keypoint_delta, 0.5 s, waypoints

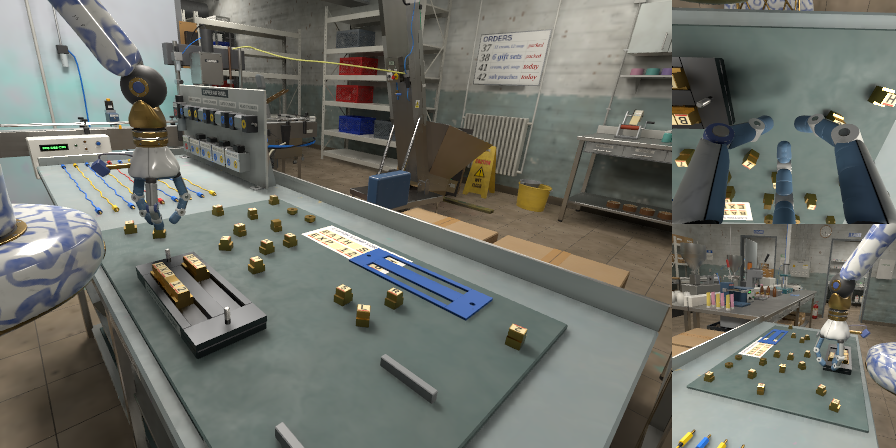R -344 265 688, 0 100 -1, -22 1 97, 29, tips 0 -22 146, 19 11 146, -19 12 146. Base. Camera 346, 2 35 94, 100 -4 0

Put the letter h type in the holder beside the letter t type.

R405510566539498520479502458i500500500m500499500 B500500500
